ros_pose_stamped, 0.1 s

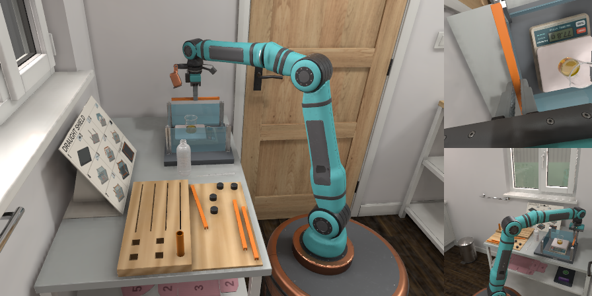R 748 -230 973, -1 0 -100, -42 91 0, 11. Base. Camera 154 1159 1572, 27 -82 -50, -95 -33 2
pose: {position: {x: 0.7476, y: -0.2296, z: 0.9730}, orientation: {x: 0.217, y: -0.976, z: -0.002, w: 0.002}}
gripper: {position: 0.0110}
base: {forward: 0.0000, left: 0.0000, turn_left: 0.000}

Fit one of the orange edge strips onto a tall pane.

pose: {position: {x: 0.7476, y: -0.2296, z: 0.9681}, orientation: {x: 0.218, y: -0.976, z: -0.003, w: 0.002}}
gripper: {position: 0.0000}
base: {forward: -0.0002, left: 0.0001, turn_left: 0.000}
